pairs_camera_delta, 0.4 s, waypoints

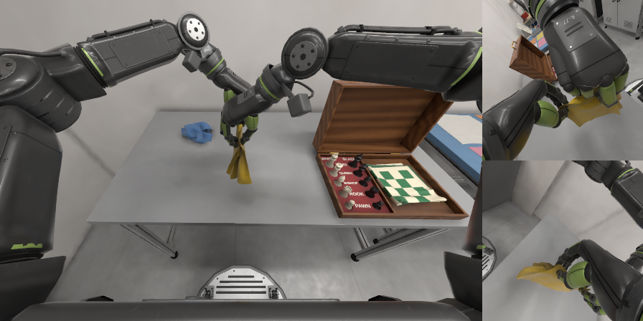R -4 -50 411, -1 58 82, -100 -1 0, 0, tips 15 41 123, 24 57 125, 6 56 124, -10 43 56, -22 42 51. L -5 -116 472, 0 72 69, -100 -1 0, 0, tips 17 -44 122, 24 -57 124, 6 -57 124, -10 -43 56, -22 -42 51. Base. Head 0 49. Camera 532, 0 -66 -75

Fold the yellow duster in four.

R: position x=+1 y=+0 z=+0 rotation rx=+0.0 ry=+0.0 rz=+0.0 grip=-1 thumb thumb_x=+3 thumb_y=+20 thumb_z=-9 index index_x=-2 index_y=-10 index_z=-4 middle middle_x=-1 middle_y=-9 middle_z=-4 ring ring_x=+0 ring_y=+0 ring_z=+0 little little_x=+1 little_y=+0 little_z=+0 | L: position x=+1 y=+0 z=+0 rotation rx=+0.0 ry=-0.1 rz=+0.0 thumb thumb_x=+2 thumb_y=-17 thumb_z=-8 index index_x=-2 index_y=+10 index_z=-4 middle middle_x=+0 middle_y=+8 middle_z=-4 ring ring_x=-1 ring_y=+0 ring_z=+1 little little_x=+0 little_y=+0 little_z=+0 | base forward=+0 left=-115 turn_left=+0.0
